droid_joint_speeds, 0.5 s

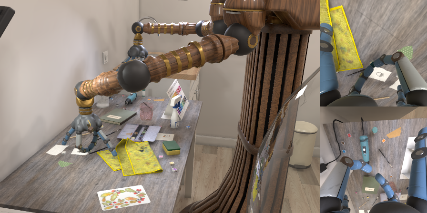R joints 87 81 -91 96 81 -90 -115, 561 -660 214, 0 0 -100, -55 84 0, 21, tips 0 -20 163, 144 0 160, 0 20 163, -146 0 157. L joints 35 78 -109 88 80 -71 -56, 701 156 40, -3 0 -100, 38 92 -1, 9, tips 0 14 163, 138 0 164, 0 -14 164, -136 0 165. Torso joints 346. Base. Camera 342 1567 749, 3 -95 -33, -100 -4 3

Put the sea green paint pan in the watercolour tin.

[0.00, 0.00, 0.00, 0.00, 0.00, 0.00, 0.00, 0.90, 0.000, 0.000, 0.000, 0.000, 0.000, 0.000, 0.000, 0.000, 0.000, 0.000, 0.000, 0.000, -0.16, -0.09, 0.01, 0.39, -0.20, 0.01, 0.80, 1.00, 0.000, 0.000, 0.000, 0.000, 0.000, 0.000, 0.000, 0.000, 0.000, 0.000, 0.000, 0.000, 0.001, 0.000, 0.000, 0.000]
